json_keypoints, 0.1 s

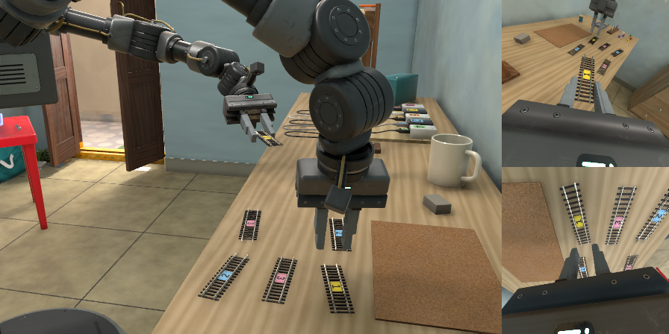R 407 -691 58, 12 22 -97, -88 48 0, 26. L 506 -314 101, -18 -91 -38, -98 19 0, 29. Camera 24 -1162 376, 45 83 -33, 88 -47 0
{"right": {"points": [392.9, -717.9, 173.6, 426.9, -701.8, 57.4, 386.9, -680.1, 57.6]}, "left": {"points": [527.5, -204.7, 146.4, 482.1, -309.0, 100.9, 530.5, -318.4, 100.7]}}

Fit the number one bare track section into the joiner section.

{"right": {"points": [388.8, -727.4, 171.4, 423.8, -712.6, 55.3, 384.1, -690.3, 55.1]}, "left": {"points": [527.5, -204.1, 146.4, 496.5, -311.3, 101.0, 516.2, -315.1, 101.0]}}
